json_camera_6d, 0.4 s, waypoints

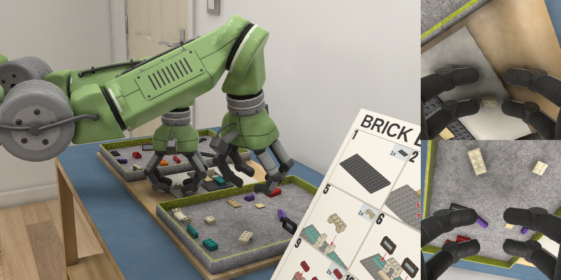R 78 79 816, 13 87 48, -79 -20 58, 24, tips 18 -20 131, 18 20 130, -18 20 130, -18 -20 131. L -72 107 988, -1 95 31, -100 -3 5, 22, tips 19 19 131, 18 -19 131, -18 -19 131, -18 19 131. Base. Camera 425, 1 -95 -31
{"right": {"position": [0.078, 0.079, 0.816], "rotation": [-0.605, 0.458, -0.652, -0.785, -0.204, 0.585], "gripper": 0.024, "thumb": [0.018, -0.020, 0.131], "index": [0.018, 0.020, 0.130], "middle": [-0.018, 0.020, 0.130], "ring": [-0.018, -0.020, 0.131]}, "left": {"position": [-0.072, 0.107, 0.988], "rotation": [-0.058, 0.304, -0.951, -0.998, -0.031, 0.051], "gripper": 0.022, "thumb": [0.019, 0.019, 0.131], "index": [0.018, -0.019, 0.131], "middle": [-0.018, -0.019, 0.131], "ring": [-0.018, 0.019, 0.131]}, "base": [0.000, 0.000, 0.000]}

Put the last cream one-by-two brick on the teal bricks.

{"right": {"position": [0.078, 0.079, 0.816], "rotation": [-0.605, 0.457, -0.652, -0.785, -0.204, 0.585], "gripper": 0.024, "thumb": [0.018, -0.020, 0.130], "index": [0.018, 0.020, 0.131], "middle": [-0.018, 0.020, 0.131], "ring": [-0.018, -0.020, 0.131]}, "left": {"position": [-0.072, 0.107, 0.988], "rotation": [-0.058, 0.304, -0.951, -0.998, -0.032, 0.051], "gripper": 0.008, "thumb": [0.019, 0.012, 0.131], "index": [0.018, -0.011, 0.131], "middle": [-0.018, -0.011, 0.131], "ring": [-0.018, 0.011, 0.131]}, "base": [0.000, 0.000, 0.000]}
